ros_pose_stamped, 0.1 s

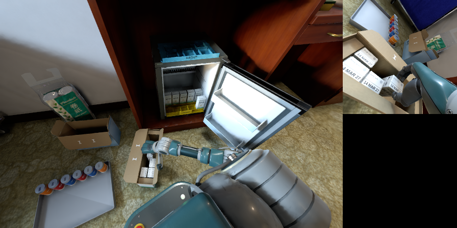R 440 -80 158, 22 -11 -97, 60 80 4, 33, tips 15 21 124, 24 69 125, 6 69 125, -10 42 56, -22 42 51. Base. Head -32 52. Camera 115 -42 939, 52 -32 -79, -53 -85 0
pose: {position: {x: 0.4397, y: -0.0799, z: 0.1575}, orientation: {x: 0.316, y: 0.941, z: -0.018, w: 0.121}}
gripper: {position: 0.0330}
thumb: {thumb_x: 0.0154, thumb_y: 0.0206, thumb_z: 0.1244}
index: {index_x: 0.0242, index_y: 0.0686, index_z: 0.1251}
middle: {middle_x: 0.0062, middle_y: 0.0686, middle_z: 0.1252}
ring: {ring_x: -0.0101, ring_y: 0.0419, ring_z: 0.0562}
little: {little_x: -0.0219, little_y: 0.0418, little_z: 0.0508}
base: {forward: 0.0000, left: 0.0000, turn_left: 0.000}
head: {pan: -0.558, tilt: 0.907}

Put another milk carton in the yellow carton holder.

pose: {position: {x: 0.4400, y: -0.0801, z: 0.1745}, orientation: {x: 0.316, y: 0.941, z: -0.018, w: 0.121}}
gripper: {position: 0.0180}
thumb: {thumb_x: 0.0174, thumb_y: 0.0511, thumb_z: 0.1149}
index: {index_x: 0.0222, index_y: 0.0556, index_z: 0.1211}
middle: {middle_x: 0.0058, middle_y: 0.0536, middle_z: 0.1192}
ring: {ring_x: -0.0102, ring_y: 0.0434, ring_z: 0.0556}
little: {little_x: -0.0213, little_y: 0.0414, little_z: 0.0506}
head: {pan: -0.556, tilt: 0.906}
